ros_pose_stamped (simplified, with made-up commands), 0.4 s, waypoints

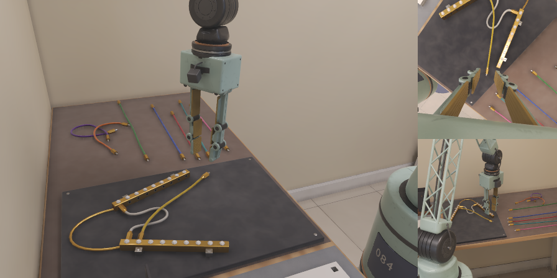R 496 -324 106, 6 5 -100, 56 -83 0, 46. Base. Camera 751 384 547, -31 -82 -48, -94 34 2
pose: {position: {x: 0.4964, y: -0.3242, z: 0.1061}, orientation: {x: -0.956, y: -0.292, z: -0.036, w: 0.013}}
gripper: {position: 0.0463}
base: {forward: 0.0000, left: 0.0000, turn_left: 0.000}

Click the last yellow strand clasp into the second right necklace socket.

pose: {position: {x: 0.4973, y: -0.3231, z: 0.0855}, orientation: {x: -0.955, y: -0.292, z: -0.048, w: 0.014}}
gripper: {position: 0.0272}
base: {forward: 0.0001, left: 0.0000, turn_left: 0.000}
